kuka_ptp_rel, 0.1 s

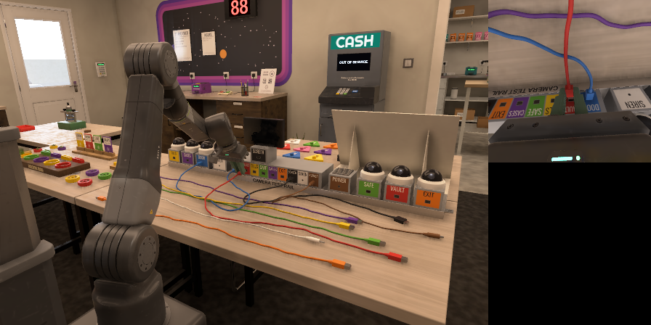R joints -20 36 83 -18 33 33, 678 114 59, 50 0 -86, 1 100 0, 14. Torso joints 299. Base. Camera -304 -561 453, 80 53 -29, 55 -84 -3

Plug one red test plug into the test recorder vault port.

PTP_REL {A1 -0.02, A2 0.26, A3 -0.45, A4 0.08, A5 0.19, A6 -0.08}
GRIP(0.0)
